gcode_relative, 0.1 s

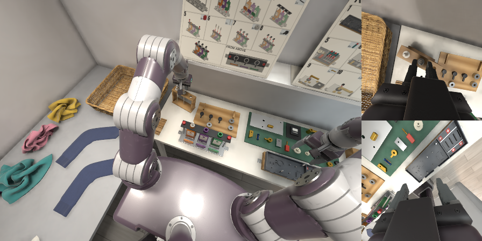R 376 -394 216, 0 1 -100, -53 -85 -1, 74. L 579 227 181, 34 3 -94, 7 -100 0, 25. Base. Camera 6 24 822, 47 19 -86, 36 -93 0

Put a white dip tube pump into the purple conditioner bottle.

T2 G91 G1 X0.0 Y0.0 Z-8.3 A0.0 B0.0 C0.5 S25.4
